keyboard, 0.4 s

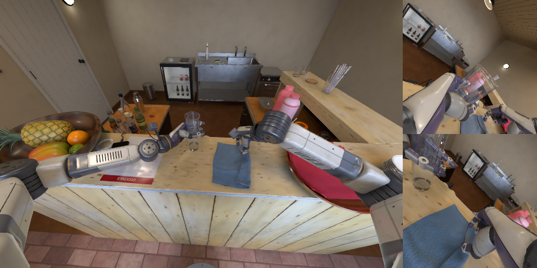R 167 429 386, 0 100 0, -14 0 99, 23, tips 15 21 124, 16 73 125, 6 43 74, -10 40 66, -22 39 59. L 2 373 430, 100 7 2, 2 0 -100, 27, tips 16 -33 122, 21 -96 127, 4 -54 124, -12 -73 122, -28 -77 109. Base. Head 2 42. Camera 1584, 0 67 74, 100 0 0

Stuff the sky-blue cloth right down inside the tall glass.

R> a11 r1 s4 q10 x1 thumb 0 3 0 index 0 -1 0 L> x15 thumb -1 1 0
